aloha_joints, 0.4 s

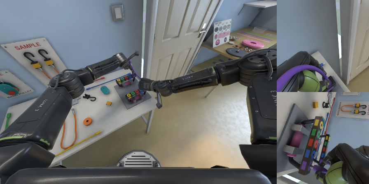R joints 101 28 -130 108 4 -33 41, 557 -46 915, 78 -11 -62, 10 99 -4, 3, tips 18 35 124, 16 60 125, 6 45 62, -10 43 56, -22 42 51. L joints 80 14 -87 54 52 -49 79, 719 47 924, 15 -37 -92, -95 -31 -2, 2, tips 15 -34 124, 16 -58 125, 7 -45 63, -11 -43 56, -22 -42 51. Torso joints 422. Base. Head 0 50. Camera 102 0 1387, 64 0 -77, 0 -100 0
[1.392, 0.236, -1.516, 0.938, 0.916, -0.848, 1.374, 0.02, 0.015, -0.034, 0.124, 0.016, -0.058, 0.125, 0.007, -0.045, 0.063, -0.011, -0.043, 0.056, -0.022, -0.042, 0.051, 1.768, 0.494, -2.263, 1.880, 0.064, -0.570, 0.721, 0.03, 0.018, 0.035, 0.124, 0.016, 0.060, 0.125, 0.006, 0.045, 0.062, -0.010, 0.043, 0.056, -0.022, 0.042, 0.051, 0.422, 0.000, 0.000, 0.000, 0.001, 0.872]

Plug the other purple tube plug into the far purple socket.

[1.391, 0.226, -1.554, 0.911, 0.933, -0.814, 1.383, 0.00, 0.020, -0.067, 0.108, 0.023, -0.026, 0.108, 0.007, -0.045, 0.063, -0.011, -0.043, 0.056, -0.021, -0.041, 0.051, 1.753, 0.496, -2.260, 1.869, 0.052, -0.566, 0.722, 0.00, 0.019, 0.045, 0.121, 0.017, 0.049, 0.122, 0.006, 0.045, 0.063, -0.010, 0.043, 0.056, -0.021, 0.041, 0.052, 0.422, 0.000, 0.000, 0.000, 0.002, 0.872]
